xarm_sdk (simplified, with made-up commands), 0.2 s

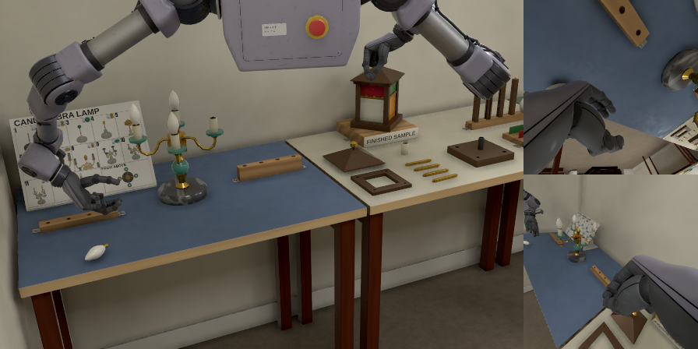R 395 -256 376, -21 25 -94, 66 75 5, 0, tips 15 41 124, 21 52 125, 5 49 125, -12 41 60, -27 39 55. L 157 484 150, 13 -99 -7, 0 -7 100, 42, tips 15 -19 124, 23 -75 126, 5 -75 125, -11 -40 66, -27 -38 59. Base. Camera -1339 68 831, 92 1 -40, -1 -100 -5
right.set_servo_cartesian([394.8, -255.9, 376.0, 176.9, -19.0, 139.7])
right.set_gripper_position(0)
right.move_thumb(14.9, 41.1, 124.0)
right.move_index(20.8, 51.6, 125.2)
right.move_middle(5.0, 49.0, 124.8)
right.move_ring(-11.6, 41.4, 60.2)
right.move_little(-27.3, 38.6, 55.0)
left.set_servo_cartesian([157.1, 484.0, 150.3, 94.0, -0.4, 7.3])
left.set_gripper_position(370)
left.move_thumb(15.1, -18.5, 124.1)
left.move_index(23.0, -75.2, 125.5)
left.move_middle(5.0, -75.5, 125.1)
left.move_ring(-11.3, -40.4, 65.8)
left.move_little(-27.0, -37.5, 59.3)
base.move(0.0, 0.0, 0.0)

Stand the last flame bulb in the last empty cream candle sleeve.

right.set_servo_cartesian([394.7, -255.8, 375.9, 177.0, -19.0, 139.7])
right.move_thumb(15.8, 45.1, 122.9)
right.move_index(20.8, 49.3, 124.5)
right.move_middle(5.0, 48.7, 123.9)
right.move_ring(-11.5, 41.4, 60.3)
right.move_little(-27.3, 38.6, 55.1)
left.set_servo_cartesian([149.2, 489.3, 142.2, 94.6, 6.8, 13.8])
left.set_gripper_position(371)
left.move_thumb(15.2, -18.4, 124.1)
left.move_index(22.5, -74.5, 125.6)
left.move_ring(-11.5, -40.6, 65.4)
left.move_little(-27.3, -37.4, 59.3)
